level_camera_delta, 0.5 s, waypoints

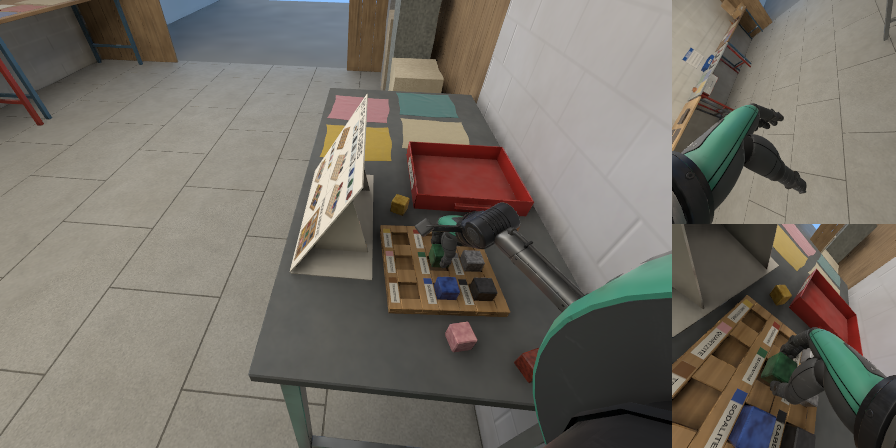R 250 542 471, 2 100 1, 2 -1 100, 34, tips 15 21 124, 24 70 125, 7 70 126, -10 42 56, -22 42 51. L -578 241 106, 0 100 0, 42 0 -91, 96, tips 15 12 123, 21 -106 124, 4 -106 125, -13 -107 122, -28 -104 102. Base. Head -25 42. Camera 593, 1 69 72, 100 -1 0

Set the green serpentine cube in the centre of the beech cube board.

R499511499500500500485t503529491i499486496m499485495r500500500l500500500 L500500500 B500500500
